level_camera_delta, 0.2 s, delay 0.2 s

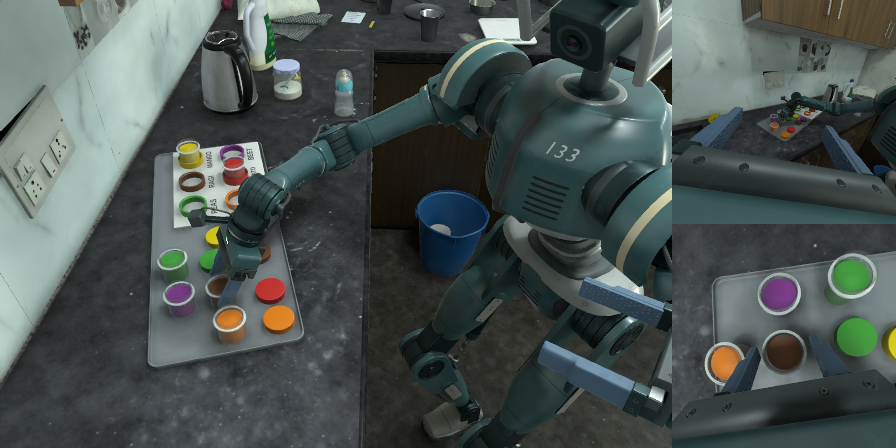R -218 744 659, -43 89 -15, -34 0 94, 69. L 224 412 318, -79 7 61, 61 16 78, 110. Base. Camera 1652, -1 67 74, 100 1 0

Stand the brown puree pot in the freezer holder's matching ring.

R499501500500500500497 L500500500 B500500500
